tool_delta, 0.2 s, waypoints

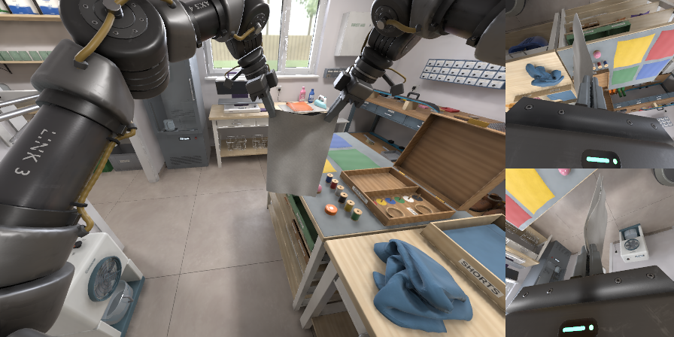R 226 158 498, -31 90 31, -22 24 -94, 3. L 62 158 538, 42 90 13, 22 -24 94, 3. Base. Camera 1450, 0 57 82, 100 0 0

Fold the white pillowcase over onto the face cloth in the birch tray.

R501501500500500500497 L499500500500500500498 B500500459
